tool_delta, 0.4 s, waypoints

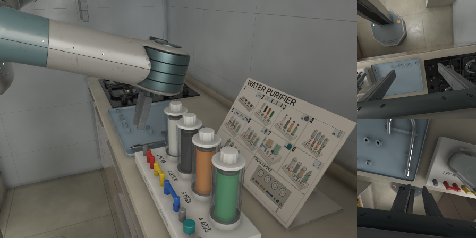R -141 404 873, -26 95 -14, 44 -1 -90, 35. L -403 81 1262, 0 100 0, -37 0 93, 128. Base. Camera 532, 0 40 91, 100 1 0

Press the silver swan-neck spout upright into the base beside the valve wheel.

R525454557503500508500 L500500500 B500500500
